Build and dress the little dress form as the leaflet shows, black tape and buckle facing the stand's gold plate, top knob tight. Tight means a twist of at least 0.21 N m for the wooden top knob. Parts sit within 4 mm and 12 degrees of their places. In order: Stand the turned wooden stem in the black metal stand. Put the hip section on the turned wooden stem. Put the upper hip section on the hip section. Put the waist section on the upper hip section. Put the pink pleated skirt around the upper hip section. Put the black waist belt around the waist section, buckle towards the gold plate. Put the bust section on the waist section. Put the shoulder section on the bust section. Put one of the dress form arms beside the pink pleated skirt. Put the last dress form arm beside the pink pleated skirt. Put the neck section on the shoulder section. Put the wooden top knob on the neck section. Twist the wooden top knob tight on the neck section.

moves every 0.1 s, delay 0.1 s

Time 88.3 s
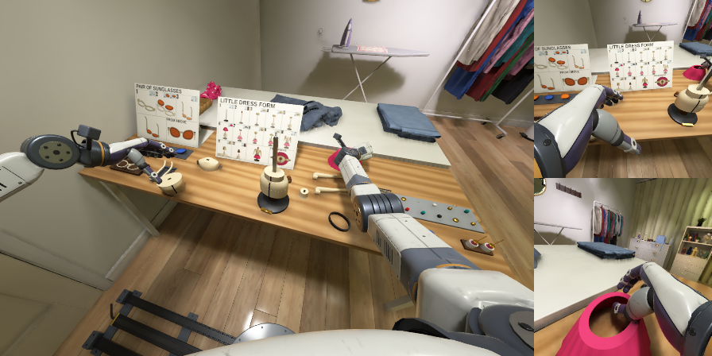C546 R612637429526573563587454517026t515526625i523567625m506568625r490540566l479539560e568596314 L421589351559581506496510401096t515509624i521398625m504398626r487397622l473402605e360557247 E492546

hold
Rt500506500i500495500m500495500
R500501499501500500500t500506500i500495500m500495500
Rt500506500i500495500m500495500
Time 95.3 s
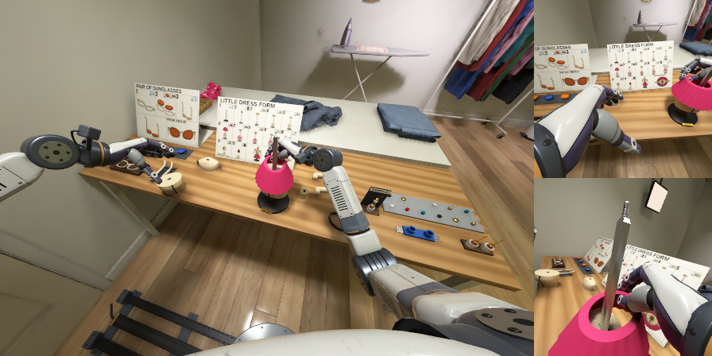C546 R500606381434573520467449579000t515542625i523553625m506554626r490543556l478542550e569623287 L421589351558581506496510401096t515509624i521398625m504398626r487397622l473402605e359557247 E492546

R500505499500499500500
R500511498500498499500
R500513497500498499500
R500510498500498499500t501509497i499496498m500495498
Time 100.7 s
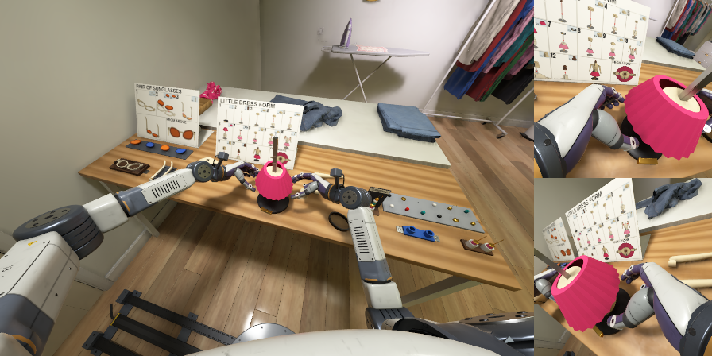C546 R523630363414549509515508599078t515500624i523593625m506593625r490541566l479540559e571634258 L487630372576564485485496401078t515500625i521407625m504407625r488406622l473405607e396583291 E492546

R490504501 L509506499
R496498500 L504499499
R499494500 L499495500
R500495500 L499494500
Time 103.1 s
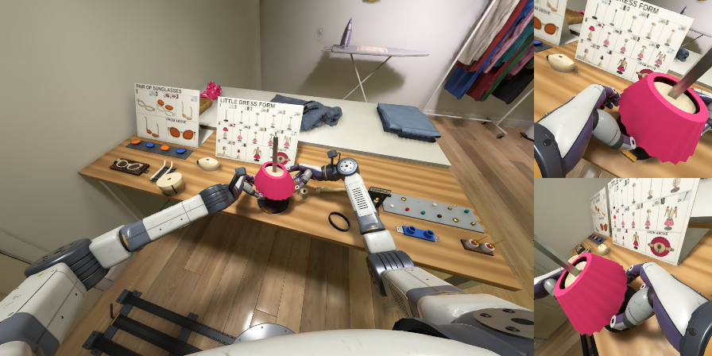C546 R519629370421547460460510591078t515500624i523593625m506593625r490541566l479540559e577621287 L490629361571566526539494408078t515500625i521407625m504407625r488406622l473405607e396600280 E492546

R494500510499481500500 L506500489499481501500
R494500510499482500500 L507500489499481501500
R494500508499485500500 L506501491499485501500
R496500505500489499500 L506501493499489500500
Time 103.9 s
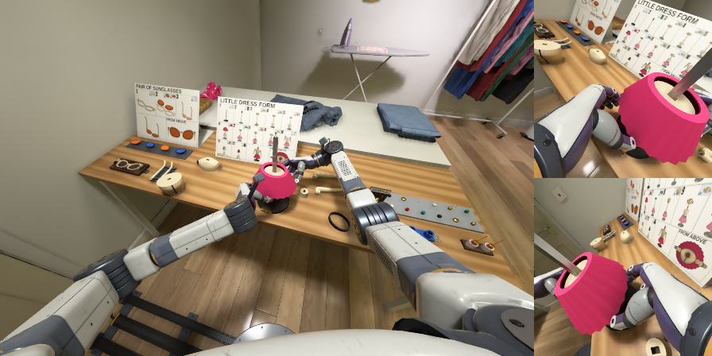C546 R516629374442546433429511569078t515500624i523593625m506593625r490541566l479540559e567603310 L492628356556567549570492429078t515500625i521407625m504407625r488406622l473405607e410611279 E492546

hold
hold
hold
R499503499499501501500 L499501499499501501500
R499506498499501502500 L498503498499501502500
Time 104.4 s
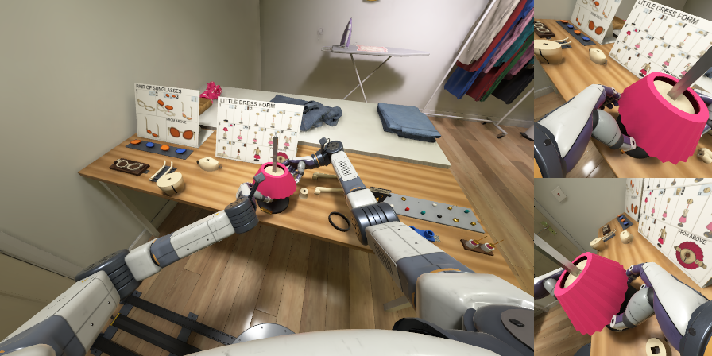C546 R516629374442546433429511570078t515500624i523593625m506593625r490541566l479540559e568603309 L492629356556567549571492430078t515500625i521407625m504407625r488406622l473405607e410611279 E492546

R499506498499501502500 L498504499499501502500
R499504499 L499504500
R499504499 L500504500
R500504500 L500504499
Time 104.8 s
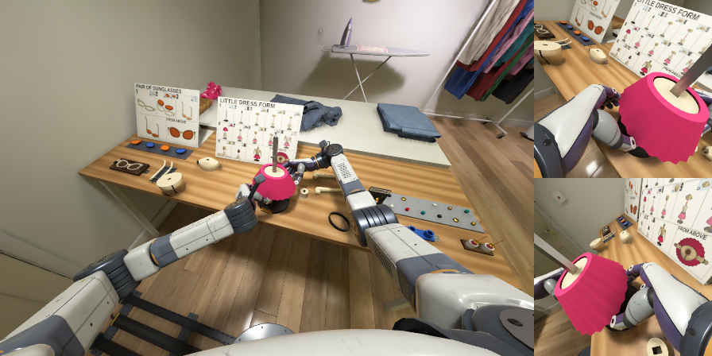C546 R516631373440544433430511570078t515500624i523593625m506593625r490541566l479540559e567604309 L492630356555569547570493429078t515500625i521407625m504407625r488406622l473405607e410611279 E492546

R500503500
hold
hold
hold
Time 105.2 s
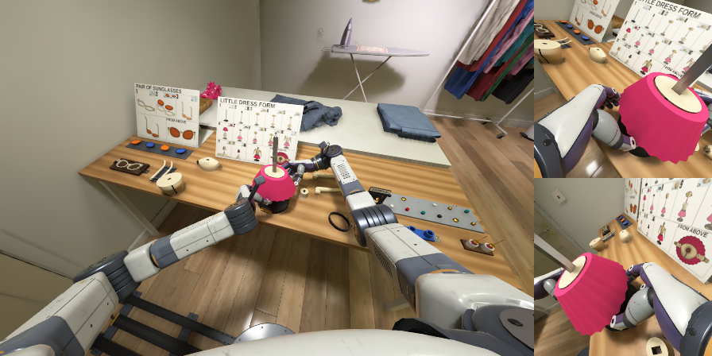C546 R515632373440544433430511570078t515500624i523593625m506593625r490541566l479540559e567604309 L492631355555569547570493429078t515500625i521407625m504407625r488406622l473405607e410611279 E492546

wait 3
R500504500 L500504500e499499501
R500509500 L500509500e499500500
R500512500 L500512501
R500511500 L500512500
R500511500 L500511500
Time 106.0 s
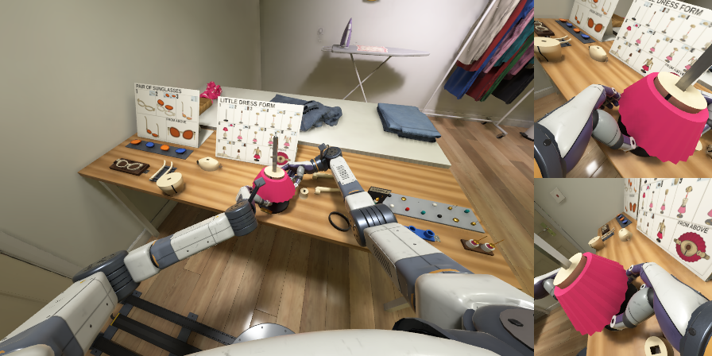C546 R516635373440544433430511570078t515500624i523593625m506593625r490541566l479540559e566604309 L492634355555569547570493429078t515500625i521407625m504407625r488406622l473405607e409611278 E492546

R500511500 L500511499
R500507500
R500503500 L500503500
hold
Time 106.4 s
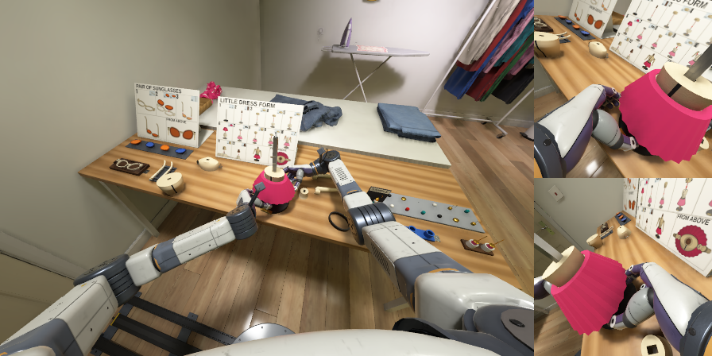C546 R515639373440544433430511570078t515500624i523593625m506593625r490541566l479540559e565603310 L492638355555569547570493429078t515500625i521407625m504407625r488406622l473405607e410613277 E492546

hold
hold
R506496506 L495494496
R511492513 L490488492
R515489517 L486483488
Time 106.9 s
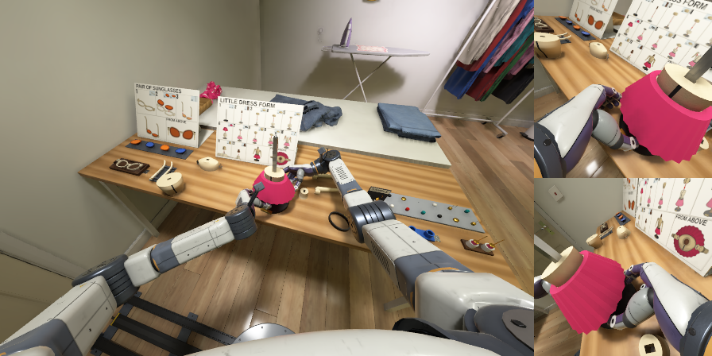C546 R517638375440544433430511570078t515500624i523593625m506593625r490541566l479540559e565602310 L490636354555568548570493429078t515500625i521407625m504407625r488406622l473405607e409613277 E492546

R514489515 L485483487e483492496
R509492509 L487484489
L492489494
L497496497
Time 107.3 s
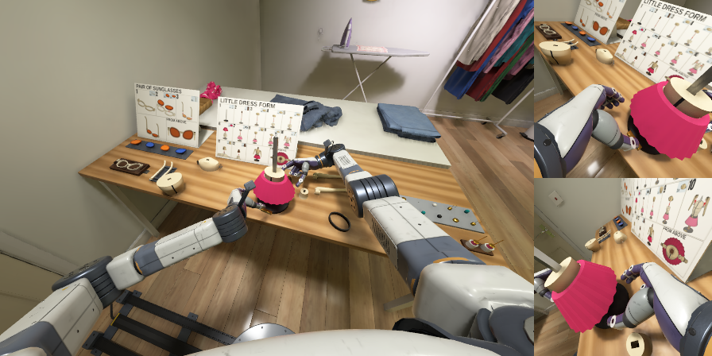C546 R522635380440544433430511571078t515500624i523593625m506593625r490541566l479540559e563587319 L485630350555568548570493429078t515500625i521407625m504407625r488406622l473405607e403610275 E492546

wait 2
R500500500
hold
L498501500499500500500
L494503499498500499500e497503494
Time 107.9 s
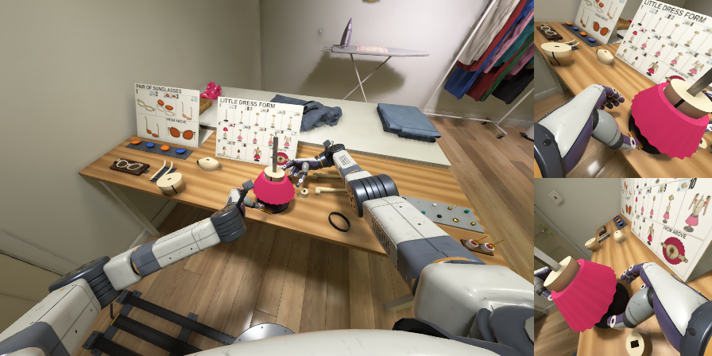C546 R521635380440544433430511570078t515500624i523593625m506593625r490541566l479540559e563587320 L485629349555569547570493429078t515500625i521407625m504407625r488406622l473405607e402610274 E492546

L489505498496500497500e494506487
L484507496495500496500e491508482
L480507496494500495500e489509478
L475507495494500494500e487509473
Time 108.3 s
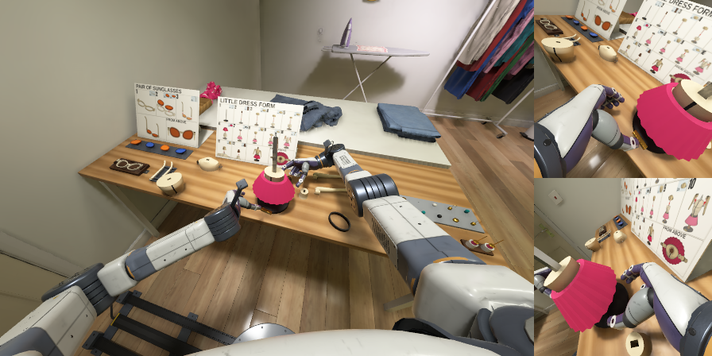C546 R521635380440544433430511570078t515500624i523593625m506593625r490541566l479540559e563587320 L481631349557569544570487430078t515500625i521407625m504407625r488406622l473405607e400612270 E492546

L470507494494500493500e485509467
L464506492495501493500e484507463
L459505491495501493500e482506460
L455502490497500493500e481503458
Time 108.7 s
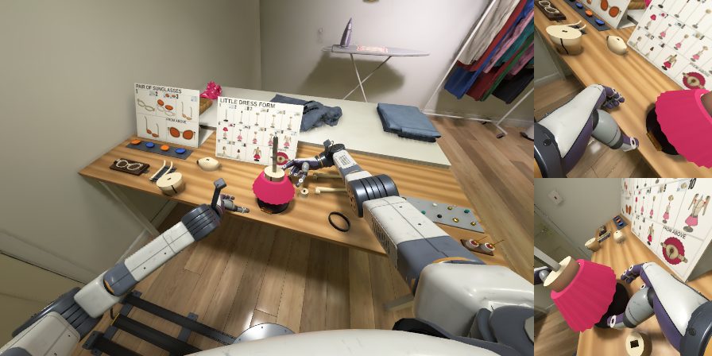C546 R521635380440544433430511570078t515500624i523593625m506593625r490541566l479540559e563587319 L469634346564567538568475431078t515500625i521407625m504407625r488406622l473405607e394615258 E492546

L452499488499500494500e481500456
Re499496502 L449494486501500495500e481496454
L448490485502500496500e481491454
L448486484504501497500e481487456
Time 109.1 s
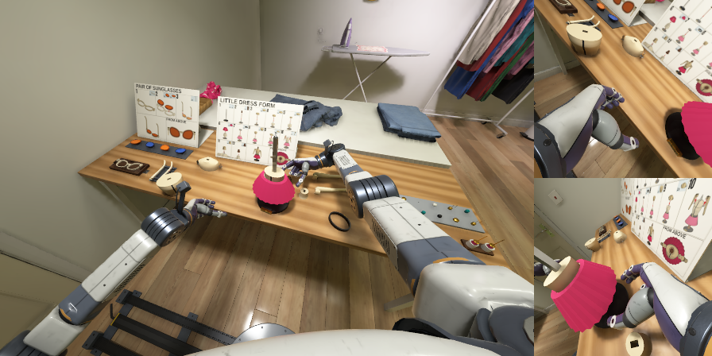C546 R521635380440544433430511570078t515500624i523593625m506593625r490541566l479540559e563587319 L450633341570562536565468431078t515500625i521407625m504407625r488406622l473405607e386615240 E492546

L449481483506501499500e481484457
L453476483507502501500e482481460
L457473484508503503500e483478464
L463471486509503504500e485477468
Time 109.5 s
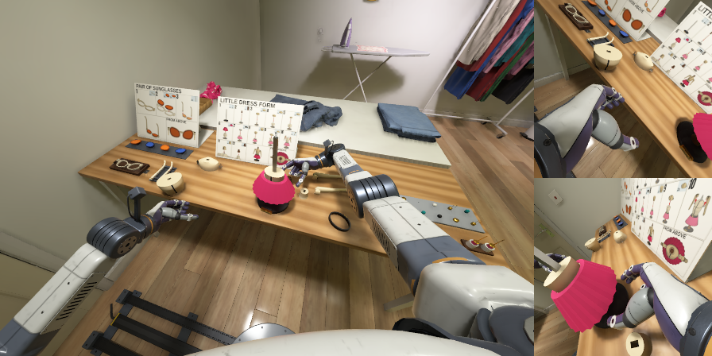C546 R521634380440544433430511570078t515500624i523593625m506593625r490541566l479540559e563587319 L430626334571558539563472428078t515500625i521407625m504407625r488406622l473405607e378609222 E492546

L468469487509503504500e486476472
L474467488509504504500e488476477
L480469490508505505500
L485471492508505505500
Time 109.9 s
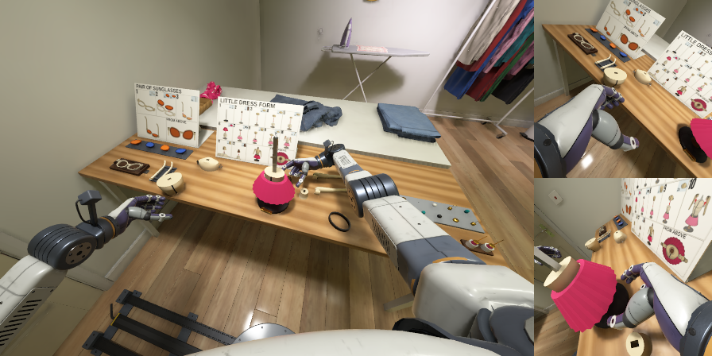C546 R521635380440544433430511570078t515500624i523593625m506593625r490541566l479540559e563587320 L416613329570557543561484422078t515500625i521407625m504407625r488406622l473405607e372599211 E492546

L490475494507504505500
L493479495506503504500e494485491
L496483496504503503500e495487494
L498488497503502502500e496490496
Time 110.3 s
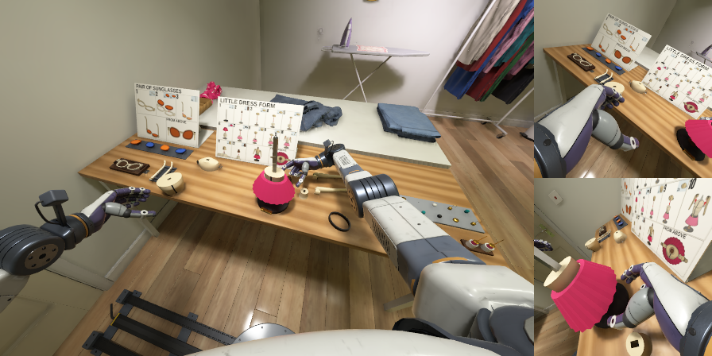C546 R521634380440544433430511570078t515500624i523593625m506593625r490541566l479540559e563587319 L411603326568558545557497418078t515500625i521407625m504407625r488406622l473405607e369591206 E492546

L499493499
L500498500501501500500
hold
hold
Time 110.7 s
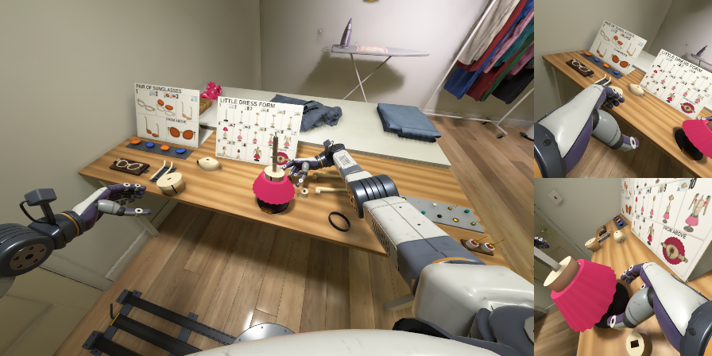C546 R521634380440544433430511570078t515500624i523593625m506593625r490541566l479540559e563587319 L411599325568557545555500416078t515500625i521407625m504407625r488406622l473405607e368588205 E492546

hold
Ri500501500m500498500
Rt500497500i498505500m499484496
Rt500492500i495509500m499465482
Rt500490499i493510499m500456460
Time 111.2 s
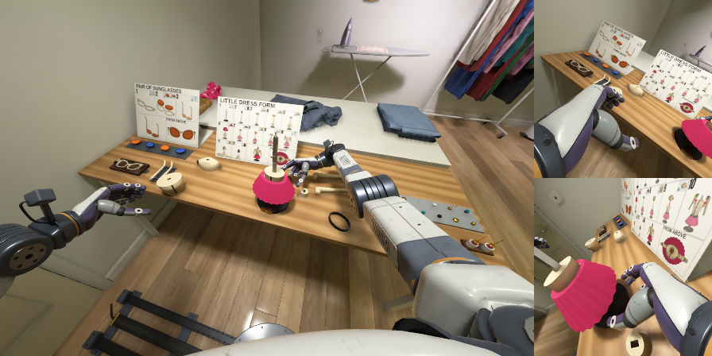C546 R521634380440544433430511570076t515498624i522597625m506582623r490541566l479540559e563587319 L411599325569557545554500416078t515500625i521407625m504407625r488406622l473405607e368588205 E492546

Rt500492499i494506498m501470457
Rm501488471
hold
Rm500499496
